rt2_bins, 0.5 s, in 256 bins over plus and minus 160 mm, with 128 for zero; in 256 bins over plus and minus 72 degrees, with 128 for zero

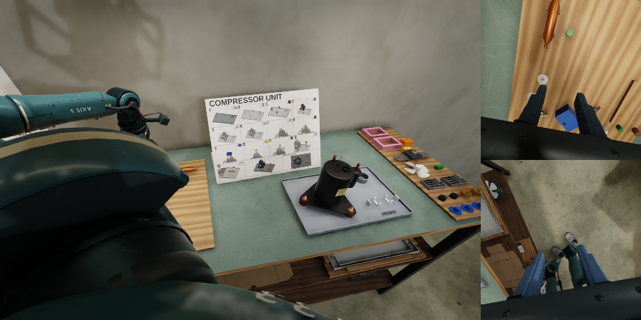R 366 -329 278, -1 0 -100, -57 -82 1, 48. L 185 625 121, 0 0 -100, -46 -89 0, 42. Base. Head 48 41. Camera 85 63 555, 50 56 -66, 75 -67 0

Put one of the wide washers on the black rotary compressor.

0 128 128 128 128 128 128 145 98 191 102 128 129 103 157 128 128 128 128 128
